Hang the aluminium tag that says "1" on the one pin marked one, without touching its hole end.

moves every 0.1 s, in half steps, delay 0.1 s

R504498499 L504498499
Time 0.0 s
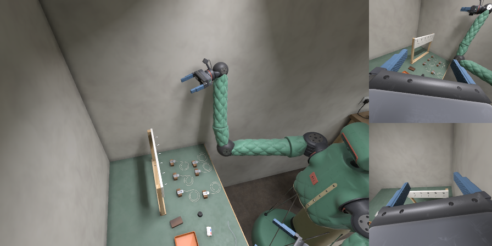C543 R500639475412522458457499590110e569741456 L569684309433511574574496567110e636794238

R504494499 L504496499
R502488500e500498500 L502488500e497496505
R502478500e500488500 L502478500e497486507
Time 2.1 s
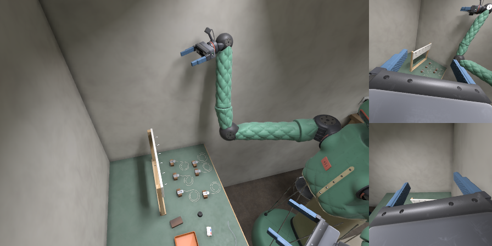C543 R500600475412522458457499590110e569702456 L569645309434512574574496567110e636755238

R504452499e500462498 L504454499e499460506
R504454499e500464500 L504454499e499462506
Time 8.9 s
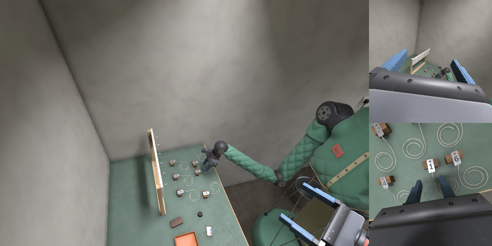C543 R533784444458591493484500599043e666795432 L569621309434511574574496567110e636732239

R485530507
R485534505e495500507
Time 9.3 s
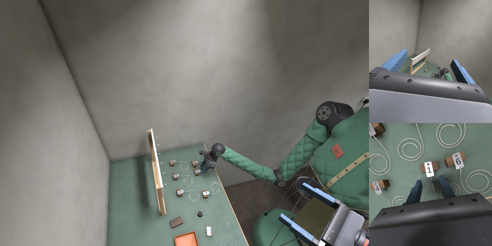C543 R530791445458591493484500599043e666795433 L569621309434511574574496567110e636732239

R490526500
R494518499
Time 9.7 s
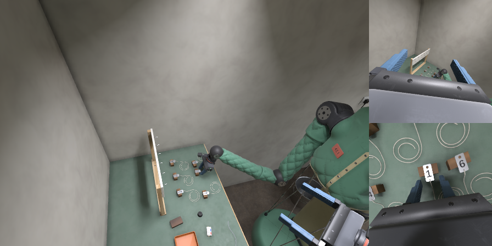C543 R527796445458590494485500599043e666795433 L569621309434511574574496567110e637732239

hold
hold
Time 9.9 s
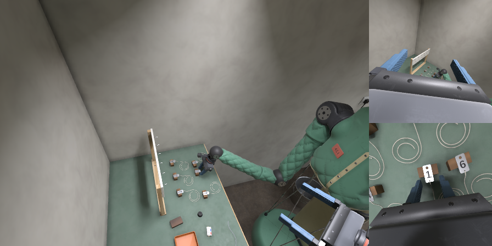C543 R527797445458590494485500599043e666795433 L569621309434511574574496567110e637732239

R500498502500500500460
R500498502500500500460
R502496502500500500460
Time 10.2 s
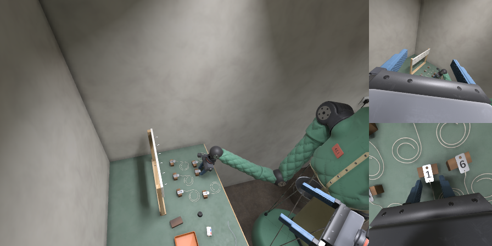C543 R527797445458590494485500599043e666795433 L569621309434511574574496567110e637732239

R502498502500500500471
hold
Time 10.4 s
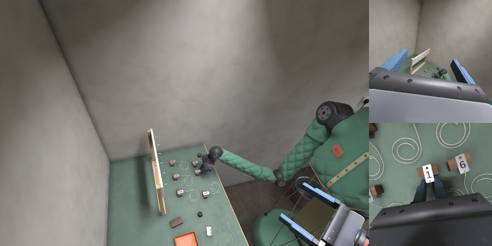C543 R527796445458590494485500599019e666795433 L569621309434511574574496567110e637732239

hold
hold
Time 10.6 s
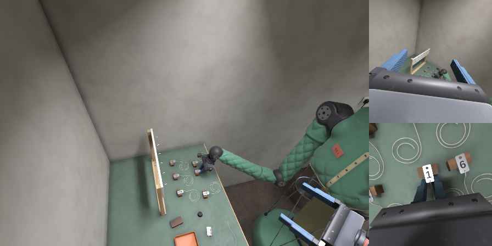C543 R527797445458590494485499599019e666795433 L569621309434511574574496567110e637732239

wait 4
R502480500498500502500
R500458500497498505500
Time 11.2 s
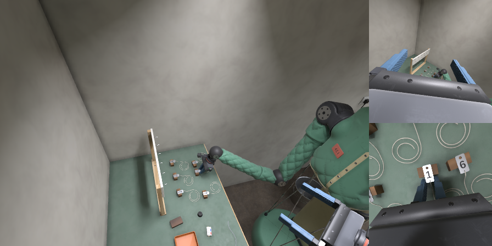C543 R527796445458590494485500599019e666795433 L569621309434511574574496567110e637732239

R497434496496498513500e484496501
R495420493494496521500e490496500
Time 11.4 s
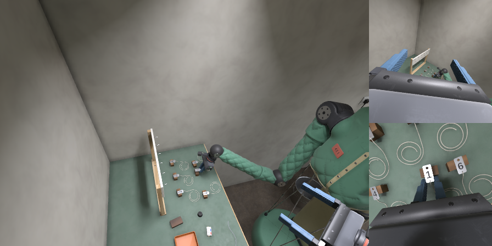C543 R527791445456589492484500599019e665795432 L569621309434511574574496567110e637732239

R491406485491496530500e494498499
R486398478488494535500e496500509
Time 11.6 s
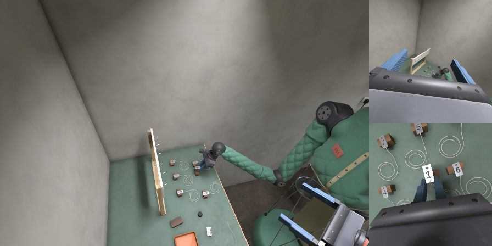C543 R526783444448585490483501599019e665795433 L569621309434511574574496567110e637732239

R482400469489494539500e496500503
R479404461489494539500e497498496
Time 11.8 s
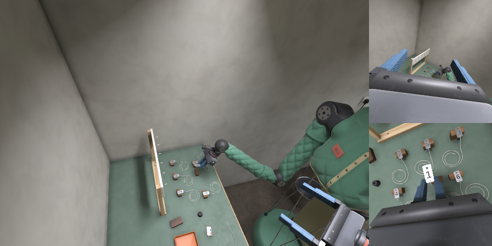C543 R524772441438577486481503598019e665795433 L569621309434511574574496567110e637732239

R474410450487494539500e496498499
R471416442487492539500e494498503
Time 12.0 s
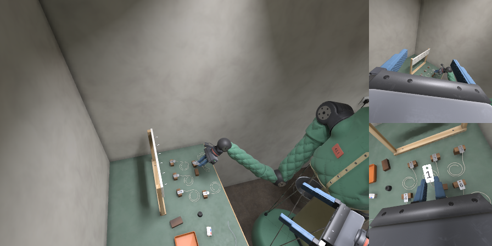C543 R522762436428567481478504598019e665795432 L569621309434511574574496567110e637732239

R468426435489492539500e494500503
R463432430489494539500e494498499
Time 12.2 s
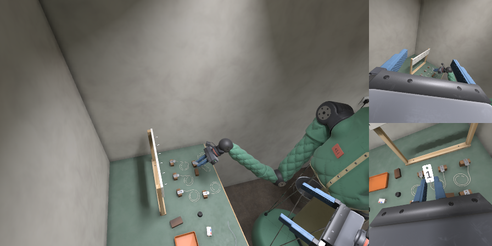C543 R519754430421556477475505597019e665795433 L569621309434511574574496567110e637732239

R457444422487494539500e492498501
R453454419487494539500e493496493
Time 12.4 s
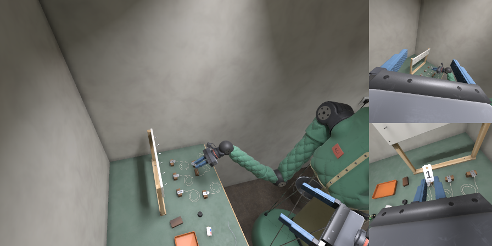C543 R514747422414544473472505596019e665795433 L569621309434511574574496567110e636732239

R451464420489494539500e489498504
R446470418489494541500e483496507
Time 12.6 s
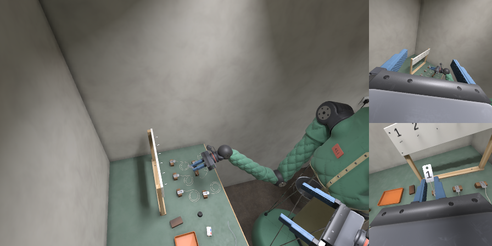C543 R509743413410531469470506595019e665795432 L569621309434511574574496567110e637732239

R445480421487492539500e478494500
R443486423487492539500e473488489
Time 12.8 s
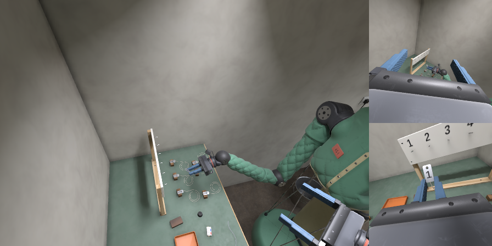C543 R503741405407517467467505594019e663795433 L569621309434511574574496567110e636732239

R442490429488494537500e466486494
R446494437490494534500e459486499
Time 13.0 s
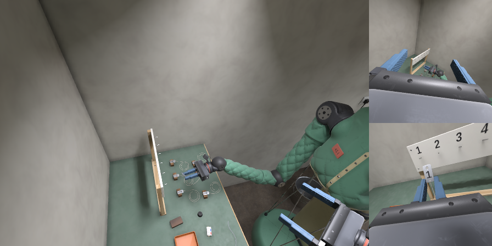C543 R497739397407503463464504593019e661794431 L569621309434512574574496567110e636732239

R452498448491496528500e455486508
R458502459494498521500e452486527
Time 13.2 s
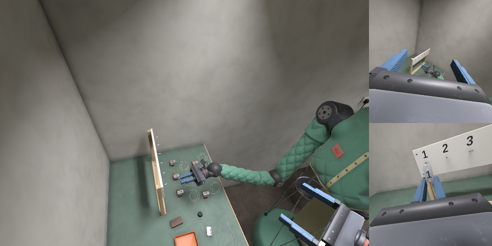C543 R491739390408491462461503592019e658792431 L569621309434511574574496567110e636732239

R468500471497498515500e454486535
R478502482498498509500
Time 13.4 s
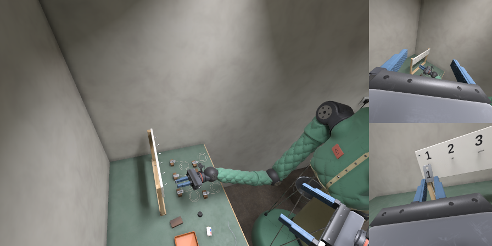C543 R487739386409484462461502592019e654791432 L569621309434511574574496567110e636732239

R490500492
hold
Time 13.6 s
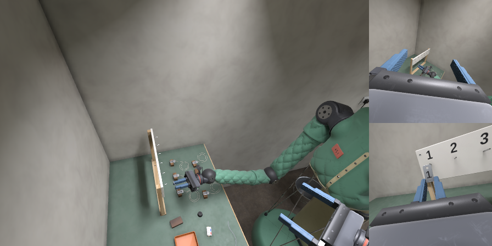C543 R485740384410482461460502592019e651790435 L569621309434512574574496567110e636732239

hold
R502498502
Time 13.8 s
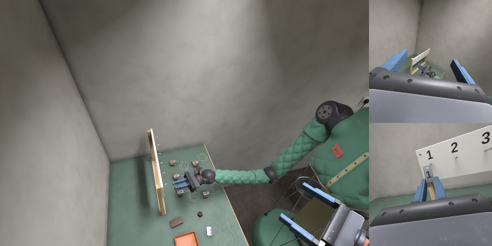C543 R485740384410482461460502592019e651790435 L569621309434511574574496567110e636732239

hold
hold
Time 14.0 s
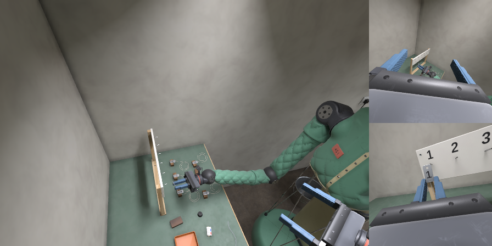C543 R485740384410482461460502592019e651790435 L569621309434511574574496567110e636732238

hold
hold
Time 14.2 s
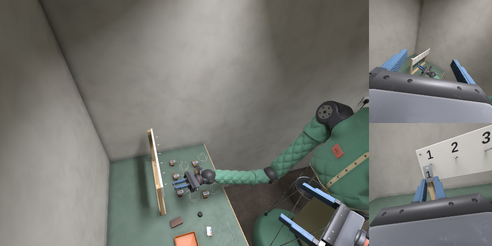C543 R485740384410482461460502592019e651790435 L569621309434511574574496567110e636732239

hold
hold
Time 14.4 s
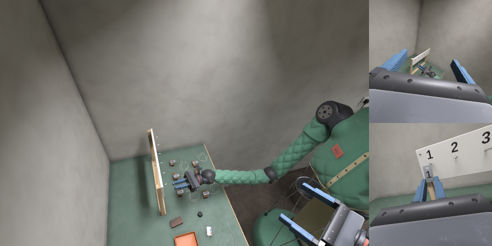C543 R485740384410482461460502592019e651790435 L569621309434511574574496567110e636732239

hold
hold
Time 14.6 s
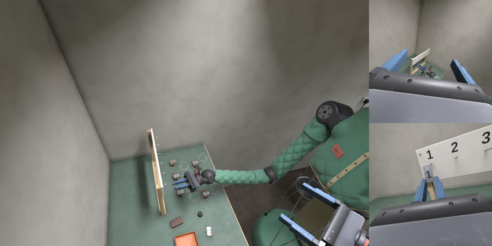C543 R485740384410482461460502592019e651790435 L569621309434511574574496567110e636732239

R494494503
R486490503
R478490500
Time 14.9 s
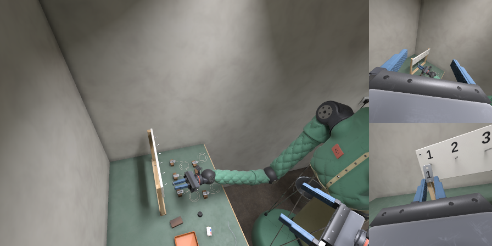C543 R484739384410482461460502592019e650790435 L569621309434511574574496567110e636732239

R473492499
R479492498
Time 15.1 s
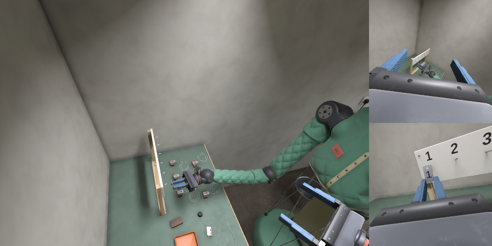C543 R482739384410482461460502592019e648789435 L569621309434511574574496567110e636732239

R487494498
R496496499
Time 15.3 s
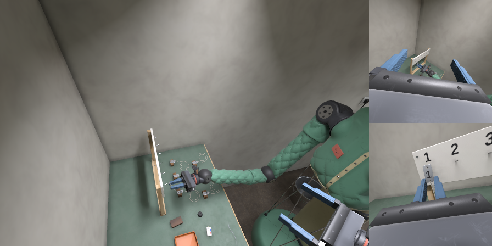C543 R479738383410482461460502592019e645788435 L569621309434511574574496567110e636732239

hold
hold
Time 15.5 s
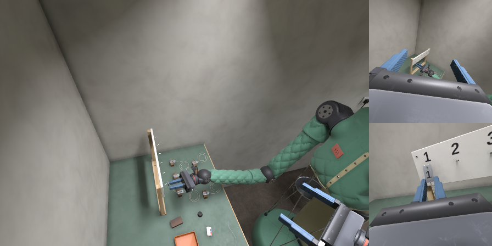C543 R478738383410482461460502592019e644787435 L569621309434511574574496567110e636732239

hold
hold
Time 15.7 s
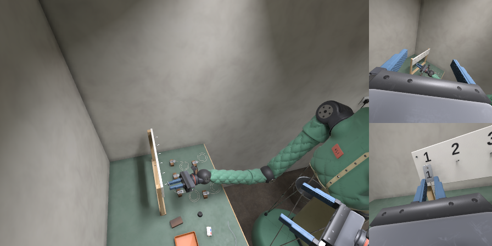C543 R478738383410482461460502592019e644787435 L569621309434511574574496567110e636732239

hold
R500496500
R496496499
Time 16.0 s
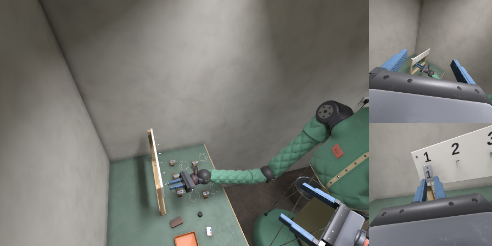C543 R478738383410482461460502592019e644787435 L569621309434511574574496567110e636732239

R492498499
R490500500
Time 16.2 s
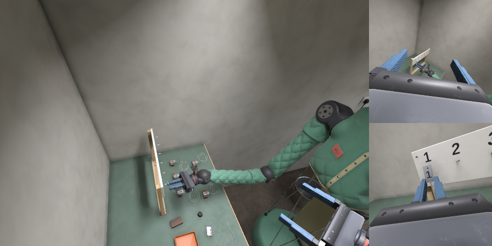C543 R477738383410482461460502592019e644787435 L569621309434511574574496567110e636732239

R489500498
R489500498
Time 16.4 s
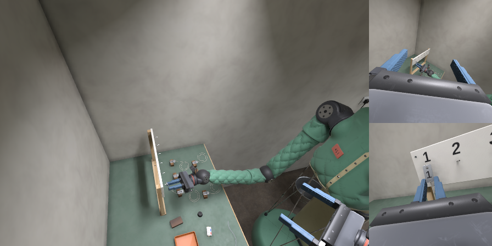C543 R476738382410482461460502592019e643786435 L569621309434511574574496567110e636732239

R489500498
R492500499
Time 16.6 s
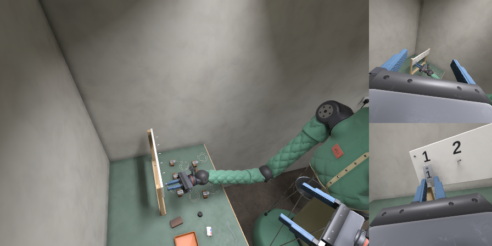C543 R475739382410482461460502592019e641786435 L569621309434511574574496567110e636732239

R496498501
R498496500
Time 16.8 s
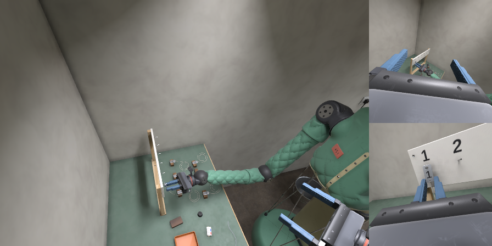C543 R473739382410482461460502592019e640785435 L569621309434511574574496567110e636732239

R500496500
hold
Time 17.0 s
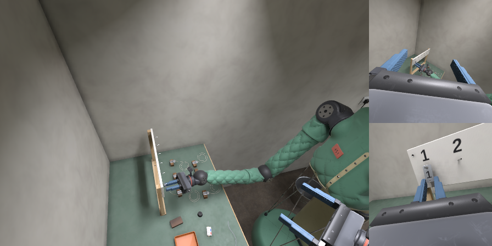C543 R473739382410482461460502592019e640785435 L569621309434511574574496567110e636732239

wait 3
R503498504500500500536
hold
R502496502
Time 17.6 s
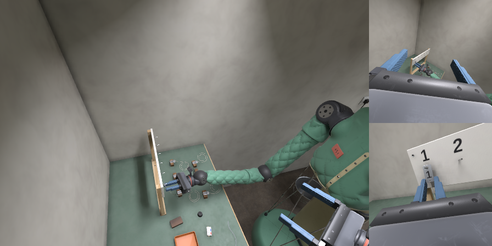C543 R473739382410482461460502592019e640785435 L569621309434511574574496567110e636732238

hold
hold
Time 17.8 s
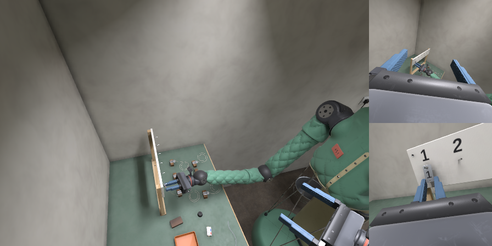C543 R473739381410482461460502592019e640785435 L569621309434511574574496567110e636732238

hold
hold
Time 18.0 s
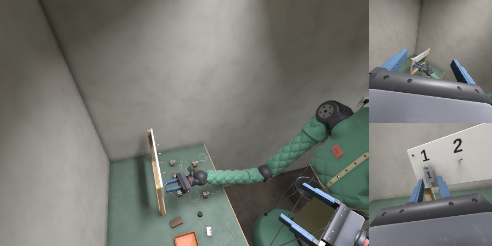C543 R473739381410482461460502592044e640785435 L569621309434511574574496567110e636732239

hold
R511498504
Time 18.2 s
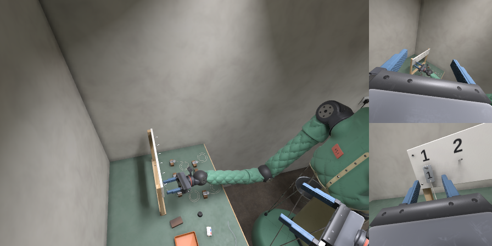C543 R473739381410482461460502592055e640785435 L569621309434511574574496567110e636732239

R528498509
R547498514
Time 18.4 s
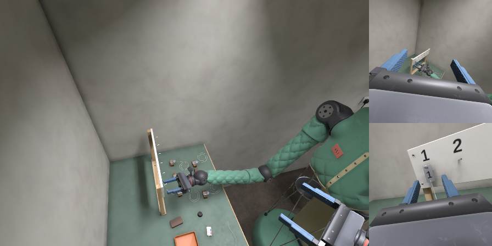C543 R474739382410482461460502592055e640785435 L569621309434511574574496567110e636732239

R566498518501500496500e550522493
R575498521501500494500e558524483
